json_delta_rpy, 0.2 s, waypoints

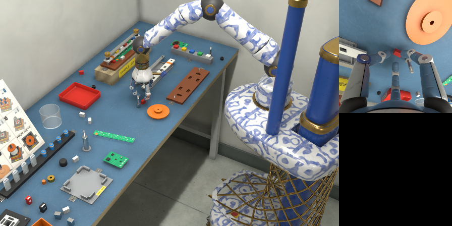R 509 313 43, -1 0 -100, -24 97 0, 27, tips 0 -22 147, 19 11 146, -19 11 147. Base. Camera -748 1297 1275, 57 -51 -64, -67 -74 0

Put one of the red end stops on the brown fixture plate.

{"arm": {"position": {"x": -1.3, "y": 0.0, "z": -15.3}, "rotation": {"roll": -0.1, "pitch": -0.1, "yaw": -0.1}, "grip": 0.20, "thumb": {"thumb_x": 0.0, "thumb_y": -0.4, "thumb_z": 0.5}, "index": {"index_x": 0.3, "index_y": 0.1, "index_z": 0.1}, "middle": {"middle_x": -0.3, "middle_y": 0.1, "middle_z": 0.1}}}
